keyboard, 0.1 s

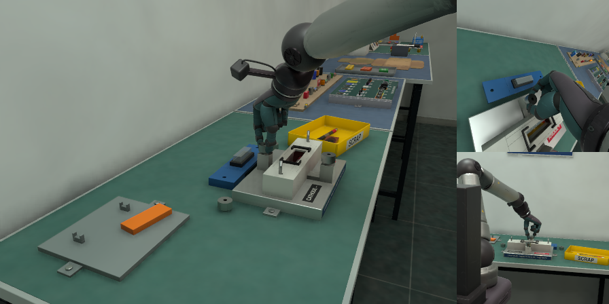R 75 270 731, -2 100 -1, -27 0 96, 9, tips 11 30 124, 17 63 125, 7 45 63, -10 43 56, -22 42 51. Camera 346, 0 36 93, 100 0 0

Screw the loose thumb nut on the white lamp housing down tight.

> r1 q3 x9 thumb -3 -9 4 index -2 9 4
